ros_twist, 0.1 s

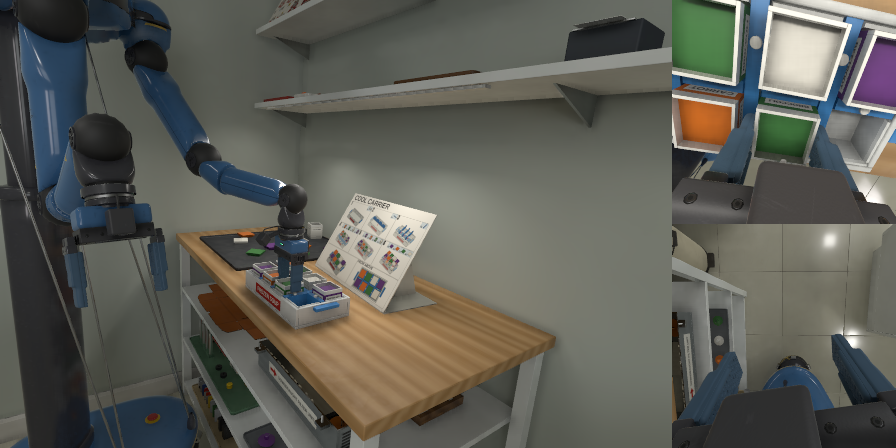R 309 -488 1006, 20 -24 -95, -76 -65 0, 94. L 539 -85 870, 1 0 -100, 51 -86 0, 56. Base. Camera 563 -1026 1232, 9 97 -20, 99 -8 6

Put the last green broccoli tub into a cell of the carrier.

right_twist: {linear: {x: 0.000, y: 0.000, z: 0.000}, angular: {x: 0.00, y: 0.00, z: 0.00}}
right_gripper: {position: 0.094}
left_twist: {linear: {x: 0.000, y: 0.000, z: 0.000}, angular: {x: 0.00, y: 0.00, z: 0.00}}
left_gripper: {position: 0.071}
cmd_vel: {linear: {x: 0.000, y: 0.000}, angular: {z: 0.00}}
